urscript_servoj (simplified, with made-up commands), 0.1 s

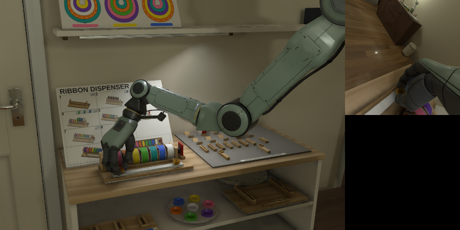R joints -18 33 69 33 -91 -79, 630 293 44, 10 -4 -99, -16 99 -5, 16, tips 20 38 149, 31 73 150, 8 73 150, -13 50 70. Torso joints 672. Base. Camera -320 851 542, 74 -61 -28, -64 -77 0
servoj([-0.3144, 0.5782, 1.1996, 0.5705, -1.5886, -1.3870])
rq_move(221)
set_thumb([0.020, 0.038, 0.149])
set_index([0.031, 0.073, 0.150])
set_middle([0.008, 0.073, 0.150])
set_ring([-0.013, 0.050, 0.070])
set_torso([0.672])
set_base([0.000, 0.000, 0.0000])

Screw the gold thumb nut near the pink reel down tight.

servoj([-0.3158, 0.5376, 1.2675, 0.5588, -1.5450, -1.2881])
rq_move(254)
set_thumb([0.022, 0.068, 0.137])
set_index([0.028, 0.059, 0.145])
set_middle([0.007, 0.059, 0.144])
set_ring([-0.013, 0.051, 0.068])
set_base([0.000, 0.000, -0.0004])
